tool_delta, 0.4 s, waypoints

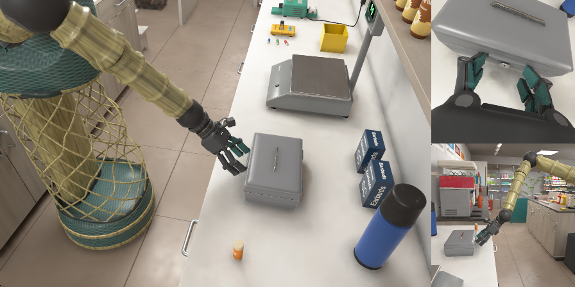R 83 742 724, 69 71 -15, -21 0 -98, 75. Camera 1694, 0 68 74, 100 -1 0

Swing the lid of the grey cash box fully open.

R502500498500500500476
